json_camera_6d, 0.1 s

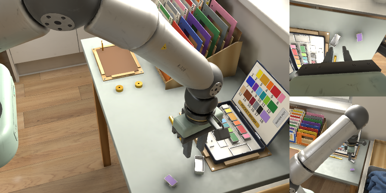R 123 131 856, 0 74 67, -86 34 -37, 30. Base. Camera 726, 0 -74 -67
{"arm": {"position": [0.123, 0.131, 0.856], "rotation": [0.502, 0.580, -0.641, -0.865, 0.339, -0.371], "gripper": 0.030}, "base": [0.000, 0.000, 0.000]}

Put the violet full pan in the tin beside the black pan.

{"arm": {"position": [0.092, 0.153, 0.832], "rotation": [0.562, 0.555, -0.613, -0.827, 0.378, -0.415], "gripper": 0.030}, "base": [0.000, 0.000, 0.000]}
